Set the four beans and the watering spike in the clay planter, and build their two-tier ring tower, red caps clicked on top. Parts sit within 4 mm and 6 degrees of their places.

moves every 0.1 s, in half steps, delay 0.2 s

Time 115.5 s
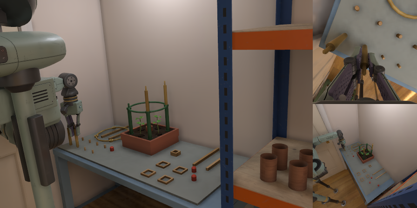C514 R395609583500600500598500478011e335557516

R536422506500492500500
R559428510500486500500
R574438513498482501500
R588448517498480501500
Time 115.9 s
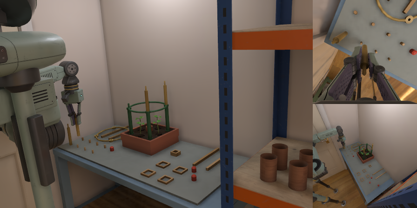C514 R401594584501600500598499482011e341548521

R597452517501478502500
R601454516503476500500
R602452518502476499500
R599456517502478499500
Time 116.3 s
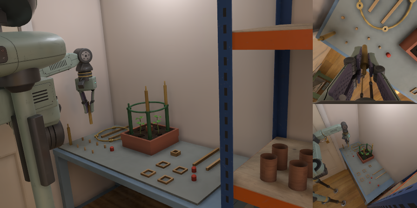C514 R420583587499600500600501497011e356540531

R599456517500478500500
R602454518500476500500
R599454517502476499500
R599456517503476500500
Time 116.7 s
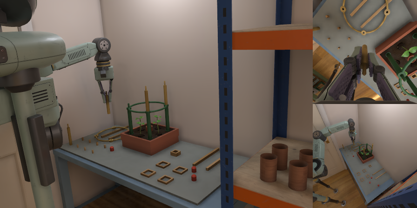C514 R441573591499600499599501514011e375534539

R599458517503478500500
R603462519502478499500
R598470519502478499500
R587480515503480500500
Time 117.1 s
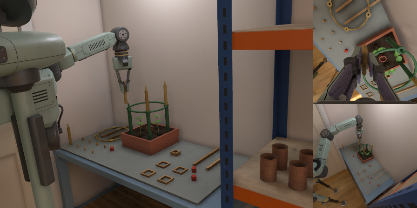C514 R463563595500600500595501531011e398530542

R570488511503482500500
R548496509503488500500
R528500508500494500500
R514502504
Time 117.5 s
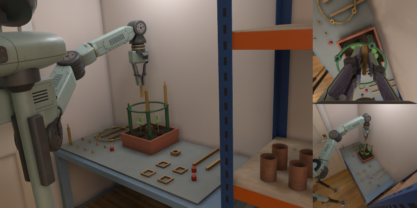C514 R479559598500600500590500544011e417530541

hold
hold
hold
R500500500502500499500
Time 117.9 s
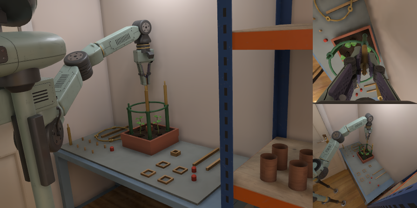C514 R482560598500600500589500545011e420530541

R500504500
R500506500
R500510500499500498500
R500512500
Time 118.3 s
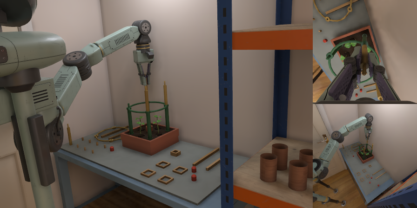C514 R482560598500600501589500545011e419530541

R499512498
R500512500
R500512500
R500512500
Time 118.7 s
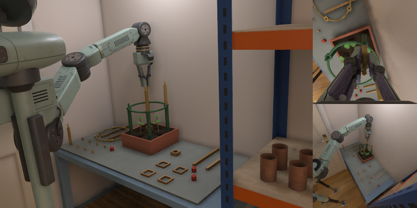C514 R482562598501600500589499545011e417531542

R500512500
R500512500
R500510500
hold
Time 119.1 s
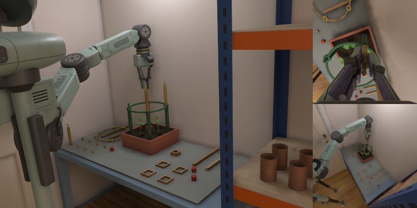C514 R482565598501600500589499545011e416532543

R500500500
hold
hold
R500500500500500500512
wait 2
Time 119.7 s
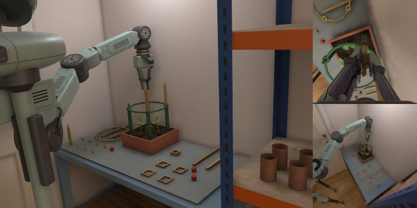C514 R482566598501600500589499545012e416533543

hold
hold
hold
R500494500
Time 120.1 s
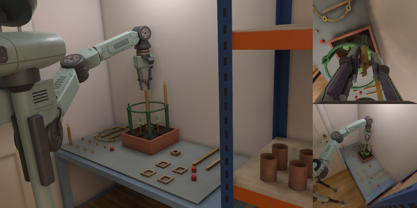C514 R482566598501600500589499545024e416533543

R500484500
R500466500
R497446500
R494430500500500500506
R489420499500502500500
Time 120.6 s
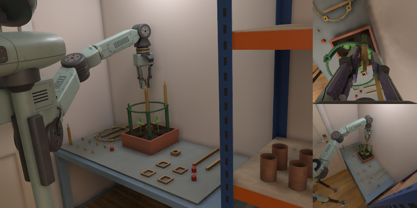C514 R482563598501600500589499545024e417531542

R475430498501504502500
R456456498501506502500
R436490499500508500500
R419520498500512500500
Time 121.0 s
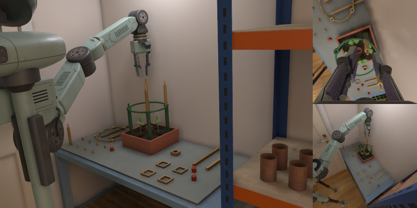C514 R478546598501600500590499544030e422524538

R407542496500514500500
R405552494500514500500e375510502
R403558494497516500500
R404558496497516500500
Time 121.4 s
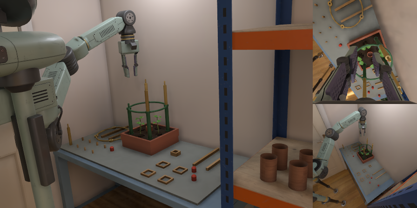C514 R461551597500600501593499536030e397525539

R402558497499514498500
R404556496500514500500
R403558494498514501500
R404556496498514501500
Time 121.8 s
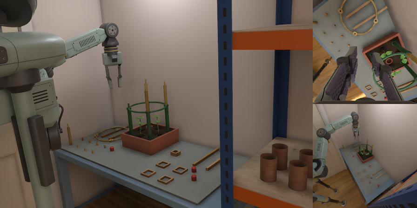C514 R443562597501600501596499527030e380529538

R401558495498516501500
R403558494500516500500
R404556496500514500500
R404556496498514501500
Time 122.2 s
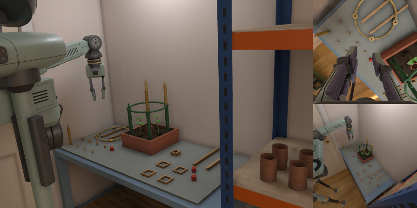C514 R420575595500600500599500514030e357538531

R404558496498514501500
R407556496500514500500
R414550495500514500500
R425544496498512501500
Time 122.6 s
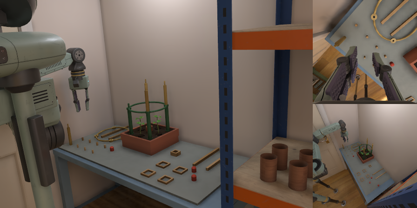C514 R400587594500600500600500504030e344546523

R443534499498508501500
R463522497500506500500
R480512499
R492504499
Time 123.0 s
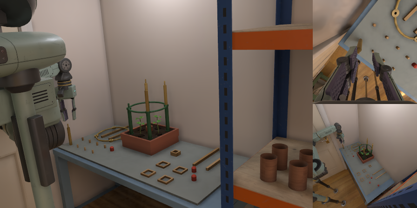C514 R386596593501600500600499496030e337550518

hold
hold
R500510500
R500524500
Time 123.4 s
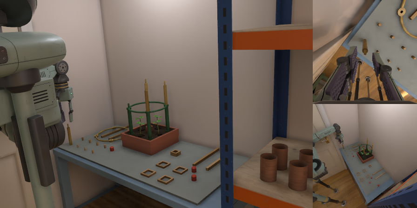C514 R384597593500600500600500495030e337551517

R501542502
R503552500
R502554499
R500550500
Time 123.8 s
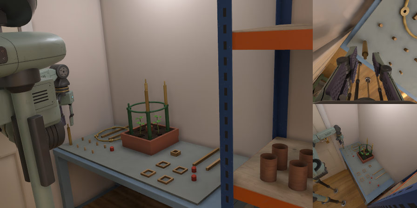C514 R384605593500600500600500495030e336555517

R500534500
R500516500500500500479
R500506500
R500504500
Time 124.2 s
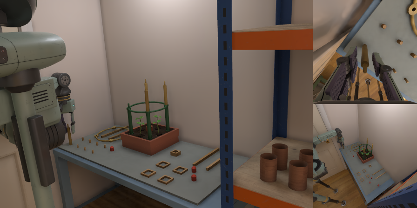C514 R384612593500600500600500495028e335558517

hold
hold
hold
R500488500
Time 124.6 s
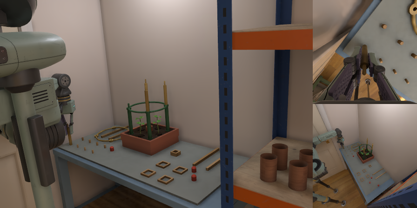C514 R384612593500600500600500495012e335558517

R500474500
R503452500
R509436498500502500500
R522422495500504500500
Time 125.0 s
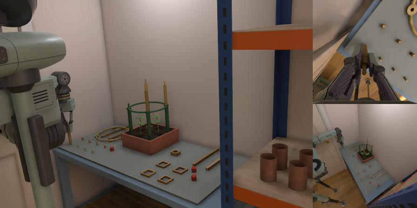C514 R384607593500600500600500495011e336556517

R540420492500508500500
R561426488498512501500
R581434483500516503500
R592444479500518500500e541460526
